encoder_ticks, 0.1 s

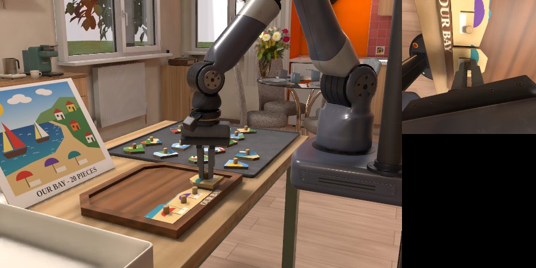R joints -49 39 99 0 43 120, 326 310 50, -1 -1 -100, 94 34 -1, 11. Torso joints 505. Base. Camera -79 1138 376, 44 -87 -24, -89 -45 0
1485,2491,3171,2045,2538,3411,11,505,0,0,2048

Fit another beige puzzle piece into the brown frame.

1486,2490,3173,2047,2533,3408,0,505,0,0,2048
